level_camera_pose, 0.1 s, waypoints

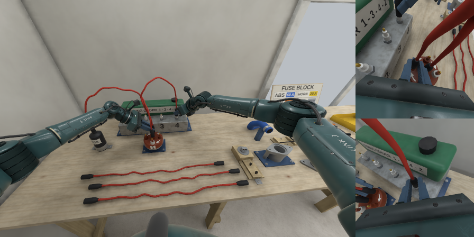R -2 367 582, -55 65 53, 69 -1 72, 17. L -138 402 478, 74 65 18, 23 1 -97, 17. Base. Camera 501, 0 58 82, 100 0 0
R499592395445565553569499572017 L466601369574565518523501403017 B500500500

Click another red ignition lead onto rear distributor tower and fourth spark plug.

R499591395446565553569499572000 L466600369573566517523500403000
